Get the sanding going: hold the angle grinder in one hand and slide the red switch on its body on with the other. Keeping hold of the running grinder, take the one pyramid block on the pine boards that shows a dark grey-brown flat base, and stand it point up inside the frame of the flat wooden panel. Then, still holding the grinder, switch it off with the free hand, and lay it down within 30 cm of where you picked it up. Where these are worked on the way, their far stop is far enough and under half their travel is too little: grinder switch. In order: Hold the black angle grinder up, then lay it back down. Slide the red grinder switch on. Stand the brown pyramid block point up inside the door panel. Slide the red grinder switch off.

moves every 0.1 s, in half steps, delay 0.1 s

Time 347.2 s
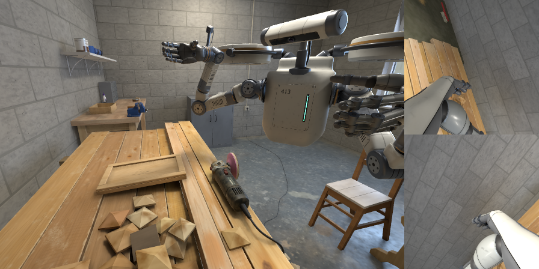C518 R481475440482493402402506518096t515488623i521606624m504606625r487607622l472604602e498540502 L560506338408496540538464585096t515512623i521394624m504394625r487393622l472396602e629558371

hold
R498502500500500502500 L498504502498502500500
R496506498502498504500 L496508508496504498500t500499500i500501500m500501500r500501500l500501500
R494514494504494508500 L491518517492506496500t500496501i500505501m500505500r500505500l500503502
R489522491507492512500 L485528525488510495500i500505501
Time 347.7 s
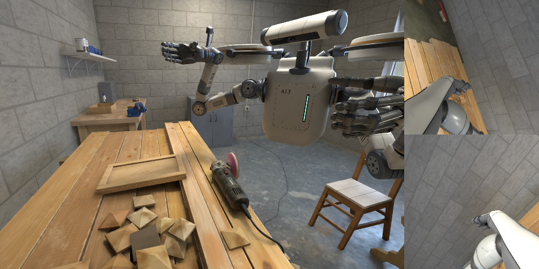C518 R480476439484494401401502516096t515488623i521606624m504606625r487607622l472604602e499543501 L559508340409498542540467585096t515510623i521397625m504395625r487395622l472397603e630559372

R483530487509488518500 L482538535484516493500t500495501m500501500r500504500l500503502
R479536485513484521500 L476548545479520489500t500498500m500502500
R479542483515484525500 L473554550475522487500t500499500
R479544483513484525500 L473554552473522489500
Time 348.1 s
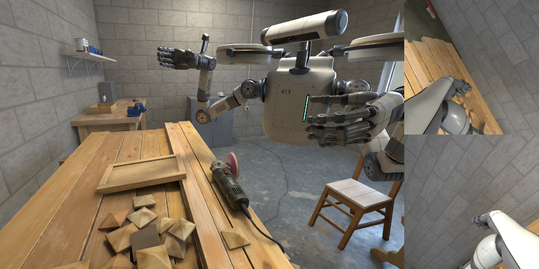C518 R477484436495501400401486504096t515488623i521606624m504606625r487607622l472604602e504554497 L554518349416512554550476583092t515507624i521400625m504399625r488399622l472400605e630564376

R477544481514482527500 L473556554473524489500
R477544481516482527500 L473556554475524487500
R479544481516482527500 L471558554475524487500
R479544481516482527500 L471558554473522487500
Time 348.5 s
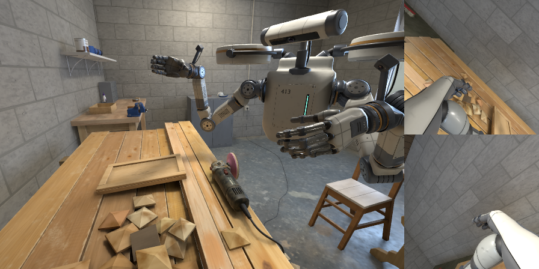C518 R472494432508512401407466488096t515488623i521606624m504606625r487607622l472604602e510562495 L548532361429530563563487577093t515507624i521400625m504400625r488399622l472400605e631567379

R477544481516484527500 L471556554473522489500
R479542481514484527500 L471554554473524489500
R479542483514482527500 L471556554473524487500
R479542481516482527500 L473556554475522487500
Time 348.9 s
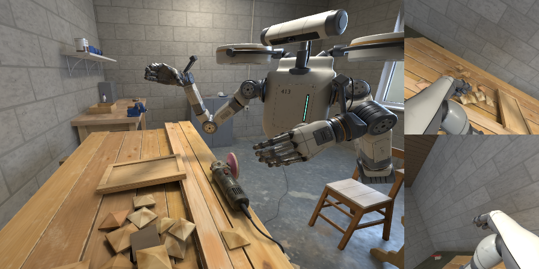C518 R468504428518525405418450472096t515488623i521606624m504606625r487607622l472604602e511563494 L543545373444549567575496566093t515507624i521400625m504400625r488399622l472400605e630569382

R479544481516482527500 L471558556475522489500
R479542481516484527500 L471556556473524489500
R481542481516484527500 L471554556473522487500
R481542479514482527500 L471554556475522489500e477506511
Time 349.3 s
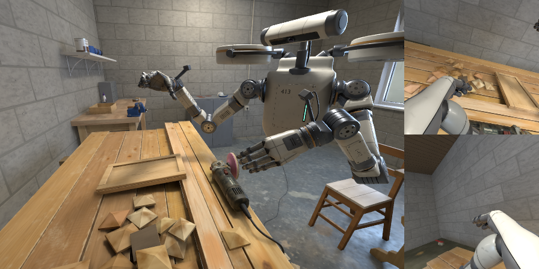C518 R464514424524540411435439455096t515488623i521606624m504606625r487607622l472604602e508561492 L537558386460566563585501553093t515507624i521400625m504400625r488399622l472400605e627570384

R481542479514482527500 L471556556475522489500e475506513
R479542481516482527500 L471558558473522487500e476500505
R481542481516482527500 L471556558473522489500e481490491
R481542479516484527500 L473554554475522489500e481484487
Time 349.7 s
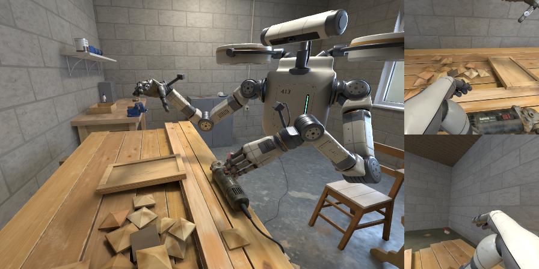C518 R460524419527554420456433440096t515488623i521606624m504606625r487607622l472604602e503557490 L531571398477581554593502537093t515507624i521400625m504400625r488399622l472400605e622570384

R481542479516484527500 L477548547477520489500e479482485
R481542479513482525500 L480540541482516493500e477486491
R481542479513482525500 L486530531488512495500
R483542481516484527500 L489520521492508496500
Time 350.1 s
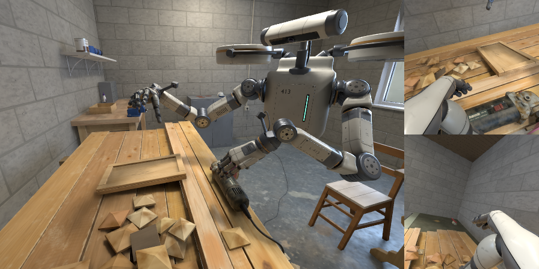C518 R455534415525567430478434429096t515488623i521606624m504606625r487607622l472604602e499552486 L527581407489589545597500524093t515507624i521400625m504400625r488399622l472400605e617567383

R485536485513486523500 L494510508
R487528487509488520500 L498502504498502500500
R491520490507492514500 L500500502
R494514492504496508500
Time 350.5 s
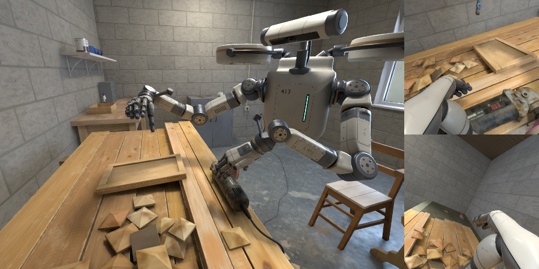C518 R453540412521575438495437422096t515488623i521606624m504606625r487607622l472604602e496548483 L526582408491590543598500522093t515507624i521400625m504400625r488399622l472400605e616567383

R498508496502498504500
R500502498
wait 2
Rt501500500i500501500
Rt520512503i501507497m500504500r500501500
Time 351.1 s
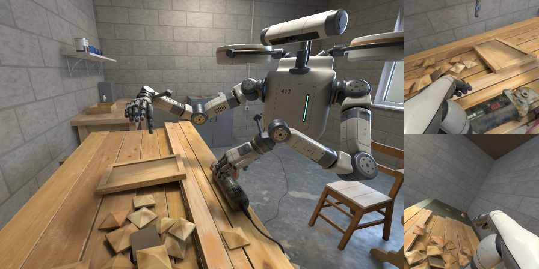C518 R452542412520576439497438422096t515488623i521606624m504606625r487607622l472604602e496547482 L526582408490590543598500522093t515507624i521400625m504400625r488399622l472400605e616567383

Rt550542495i502517492m500514497r499509497l499502499
Rt559571477i504532479m500534488r498516493l495508495
Rt534588458i505530478m500534485r496530483l491514489
Rt494578456m501528482r496523485l490515486
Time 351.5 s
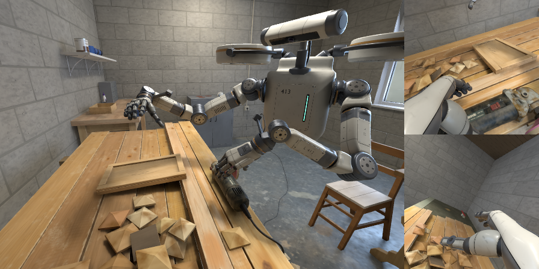C518 R452542412520576439497438422066t579554604i525633608m504638616r485625614l467611598e496547482 L526582408490590543598500522093t515507624i521400625m504400625r488399622l472400605e616567383

Rt479549471r497519484l493509490
Rt483521486i500501498m500507493l496506493
Rt494502500i496489510m499493506r500503497l499502497
Rt497486510i491460524m499451522r501479514l500492506
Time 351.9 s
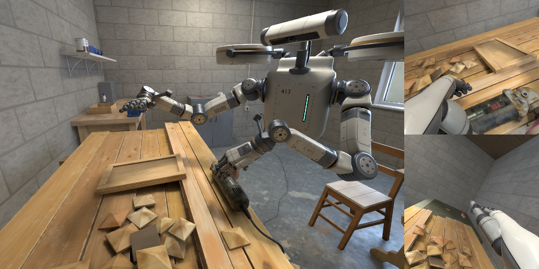C518 R452542412520576439497438422026t559602575i525636606m504650606r483643599l460621588e496547482 L526582408490590543598500522093t515507624i521400625m504400625r488399622l472400605e616567383

Rt489471514i491431523m500407503r504426516l506454517
Rt477459508i495429512m502407464r507403481l514424496
Rt469457496i499449499m503444453r506425454l515433467
Rt477471493i501476496l518467459
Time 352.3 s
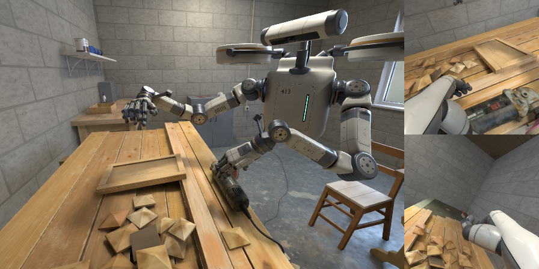C518 R452542412520576439497438422000t536562587i516558627m506545587r489544590l471544587e496547482 L526582408490590543598500522093t515507624i521400625m504400625r488399622l472400605e616567383

Rt486485496i501490497m501497491l507495474
Rt495494498m500500494r500499493l501499490
Rt497496498r500501495 L500502502
Rt498497498r500501496l500500498 L498512508498498500500
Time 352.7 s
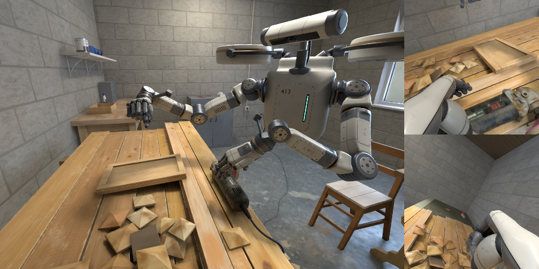C518 R452542412520576439497438422000t523546581i517548624m506544575r490540568l478539561e496547482 L526582408490590543598500522093t515507624i521400625m504400625r488399622l472400605e616567383

L495526516496498498500
L493542526494498498500
L492558535494498498500
L492562535494498498500
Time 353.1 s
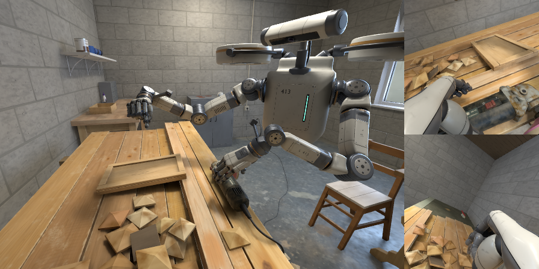C518 R452542412520576439497438422000t521544580i517548624m506544574r490540566l478539560e496547482 L525591414491592539597500524093t515507624i521400625m504400625r488399622l472400605e616571388

L494558528
L495550522
L497536516
L499522510
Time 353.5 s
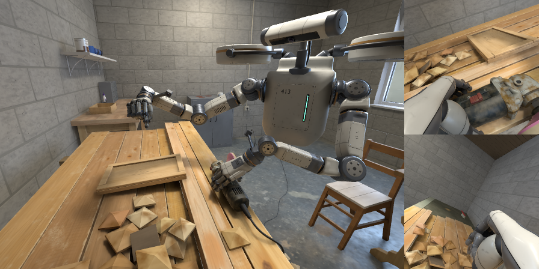C518 R452542412520576439497438422000t521544580i517548624m506544574r490540566l478539560e496547482 L524602419491592537597500524093t515507624i521400625m504400625r488399622l472400605e617574392

L498512504
L500510502
hold
L504504502
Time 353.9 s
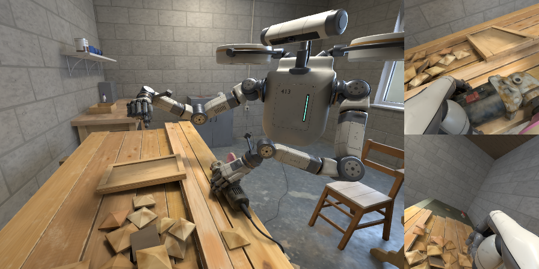C518 R452542412520576439497438422000t521544580i517548624m506544574r490540566l478539560e496547482 L523603419490593537597501524093t515507624i521400625m504400625r488399622l472399604e617574393

hold
Lt500494500i500505500m500505500r500505500l500501500
Ll500501500
Lt500494500i500505500m500505500r500505500l499500500
Lt500494500i500505500m500505500r500505500l499499499
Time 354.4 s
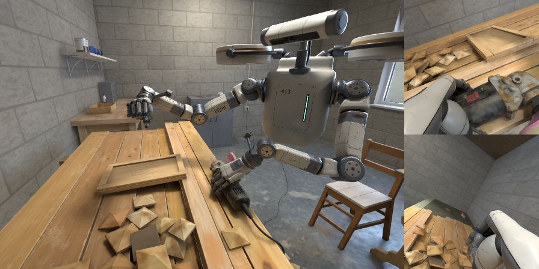C518 R452542412520576439497438422000t521544580i517548624m506544574r490540566l478539560e496547482 L523603419490593537597500524081t515501624i521405625m504404625r488404622l473401605e617574393

Lt500494500i500505500m500505500r500505500
Lt500494500i500505500m500505500r500505500
Lt500494500i500505500m500505500r500505500
Lt500494500i500505500m500505500r500505500
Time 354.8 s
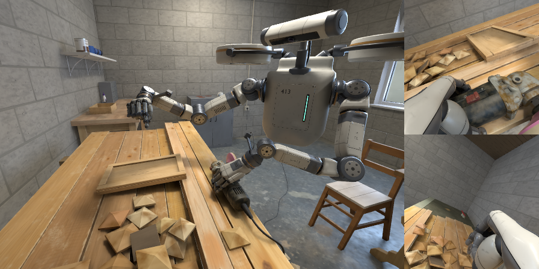C518 R452542412520576439497438422000t521544580i517548624m506544574r490540566l478539560e496547482 L523603419491593537597500524069t515495624i521411625m504411625r488410622l472401605e617574393

Lt499500500i500505500m500505500r500505500
Li500505500m500505500r500505500
Li500505500m500505500r500505500
Li500505500m500505500r500505500
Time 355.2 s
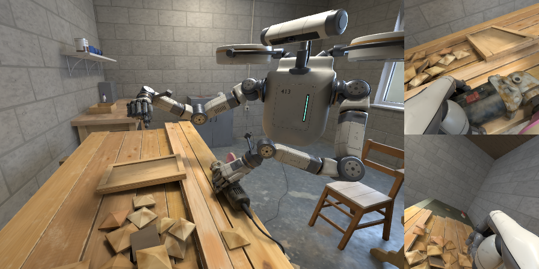C518 R452542412520576439497438422000t521544580i517548624m506544574r490540566l478539560e496547482 L523603419491593537597500524064t515496624i521417625m504417625r488416622l472401605e617574393

Lt500499500i500499500m500505500r500505500
Lt500490501i500503500m500501500r500505500l500502501
Lt501477499i500510499m500504499r500502500l500502501
Lt502464495i500518498m500508498r500504500l500503501
Lt502463494i500518498m500509498r500505499
Lt502463493i499519497m500510498
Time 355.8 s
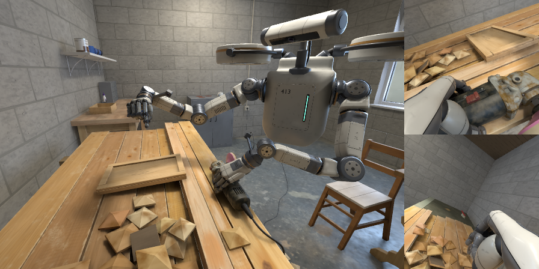C518 R452542412520576439497438422000t521544580i517548624m506544574r490540566l478539560e496547482 L523603419491593537597500524060t516493625i521418625m504418625r487419622l473403606e617574393

Lr500505499l499502501
Lt501463493l499502501
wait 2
L502502502
L502498502
L502490500t500463493l501500500
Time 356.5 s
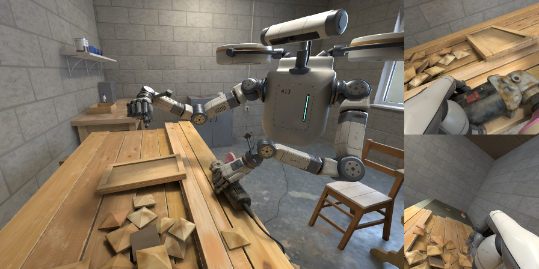C518 R452542412520576439497438422000t521544580i517548624m506544574r490540566l478539560e496547482 L523603419491593537597500524059t516493625i520419625m504419625r487420621l472405607e617574393

L502480500502496500500
L502462496502494502500
L502442492502492504500
R504500502500498502500 L503428486502488504500t503463493l500502501
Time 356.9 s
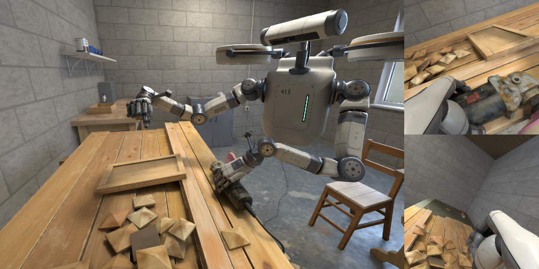C518 R452542412520576439496438422000t521544580i517548624m506544574r490540566l478539560e496547482 L524600419490592537596499527060t514493625i520419625m503418625r487420621l473404607e617574393

R508500500 L511422477504486502500
R522500495500496500500 L518428465504486502500
R540500492500494500500 L522442457504488502500
R561500487498490500500 L529460446502488500500
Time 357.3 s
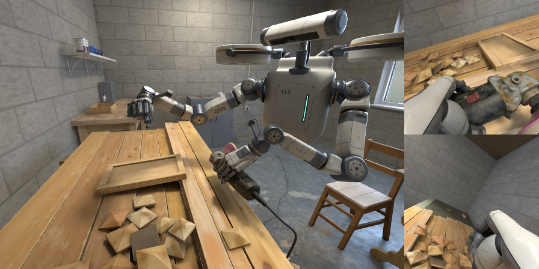C518 R455542411521577439499438422000t521544580i517548624m506544574r490540566l478539560e497550483 L527587413485591538593500537060t515493625i520418625m503418625r487420621l472405607e618572389

R579500482498484498500 L533466440502488502500
R593500479498482498500 L536472432502486502500
R599500476498482498500 L536474432504488500500
R601500476498480498500 L536474432504488500500
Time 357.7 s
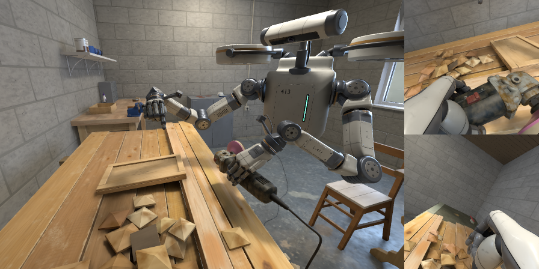C518 R473542407528576441507437423000t521544580i517548624m506544574r490540566l478539560e502557484 L534582399480591537589501546060t515493625i520418625m503418625r487420621l472405607e626571384

R605500476498478498500 L538474430502488502500
R603500476496480498500 L536474432502488502500e541484478
R605500476496480498500e522524499 L534474434502486500500e537482478
R603502476498480498500e518520495 L529476444502488500500e529484482
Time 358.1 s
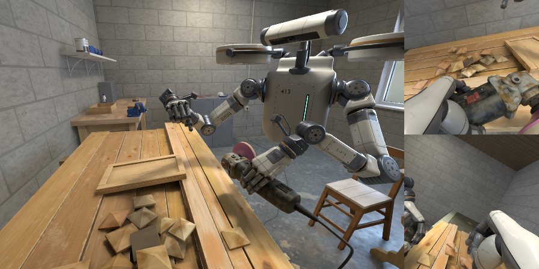C518 R496542402537574444518435426000t521544580i517548624m506544574r490540566l478539560e507563484 L541579384476590537584500554060t515493625i520418625m503418625r487420621l472405607e635568380

R603502476498480498500e517522489 L526480455502492500500e523488487
R601502476496480500500 L518484469500494500500e515492489
R597506475496482498500 L511486481500496500500e510492491
R583512471498486498500 L504486492e502494494
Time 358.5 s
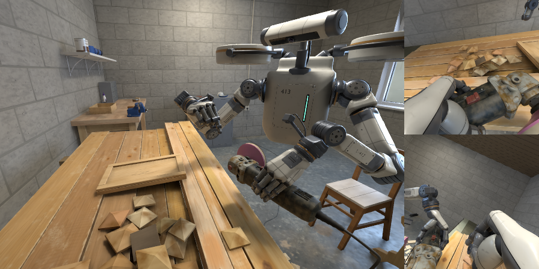C518 R519543397546573449528434431000t521544580i517548624m506544574r490540566l478539560e511568480 L546577376473589536581500559060t515493625i520418625m503418625r487420621l472405607e639566379

R570518470498488500500 Le500496496
R558526467498492500500
R544532466 L502490500500500498500
R530532470
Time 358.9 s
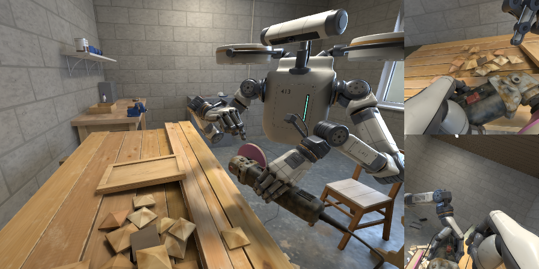C518 R534547390550572452533433433000t521544580i517548624m506544574r490540566l478539560e516571476 L546577375473589537581500559060t515493625i520418625m503418625r487420621l472405607e639566379

R521528475500500500500
R513520483
R507512490
L502488500
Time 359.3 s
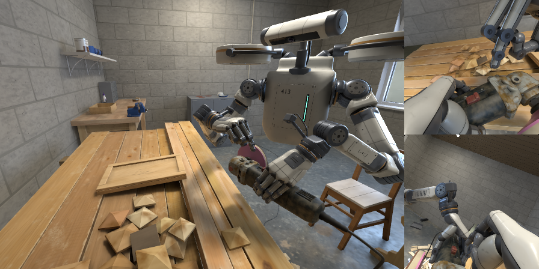C518 R538553385550572452533433434000t521544580i517548624m506544574r490540566l478539560e518573474 L546577375474589536581500559060t515493625i520418625m503418625r487420621l472405607e639566379

R502500502
hold
hold
hold
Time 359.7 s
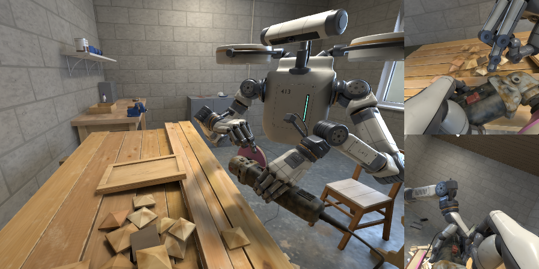C518 R538553384550572452533433434000t521544580i517548624m506544574r490540566l478539560e518573474 L546577375474589537581500559060t515493625i520418625m503418625r487420621l472405607e639566379

hold
hold
R502498502
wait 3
R508506498502506504500
R518512493506514506500
R527518486509522510500
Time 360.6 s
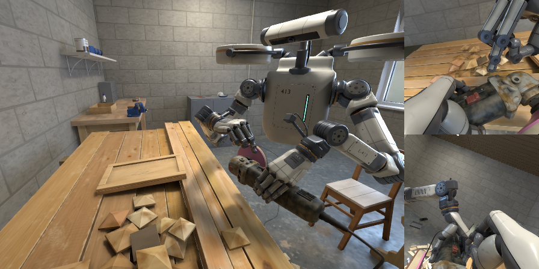C518 R539554384547574451532435432000t521544580i517548624m506544574r490540566l478539560e519574475 L546577375474589537581500559060t515493625i520418625m503418625r487420621l472405607e639566379

R531522480507526512500
R531520476504518508500
R527516474502510504500
R523514473
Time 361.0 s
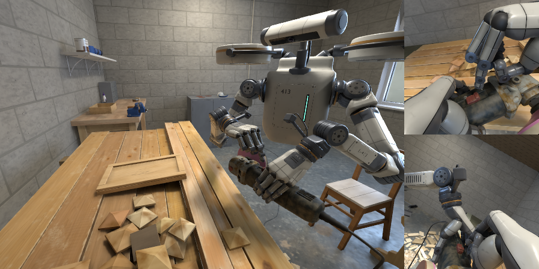C518 R545558379535579449525440424000t521544580i517548624m506544574r490540566l478539560e523576473 L546577375474589536581500559060t515493625i520418625m503418625r487420621l472405607e639566379

R521512475
R515512485
R510514491
R504516498
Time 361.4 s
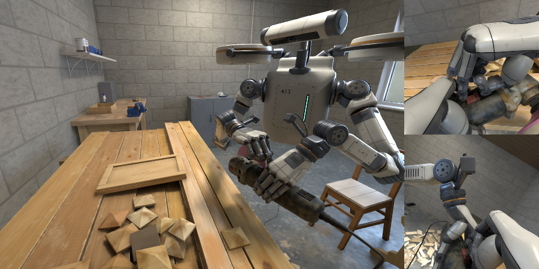C518 R549561374534579449524440424000t521544580i517548624m506544574r490540566l478539560e525577471 L546577375474589536581500559060t515493625i520418625m503418625r487420621l472405607e639566379

R500514502
R496510506
R495504510i499504501
R493500512i499503501
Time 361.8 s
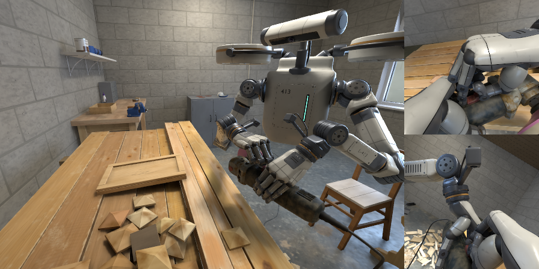C518 R549564374534579449524440424000t521544580i517550625m506544574r490540566l478539560e526578473 L546577375474589537581500559059t515493625i520418625m503418625r487420621l472405607e639566379

R491498515i500496499
R491498513e501500510
R493496512i502489497e500502506
R496492508i501492497
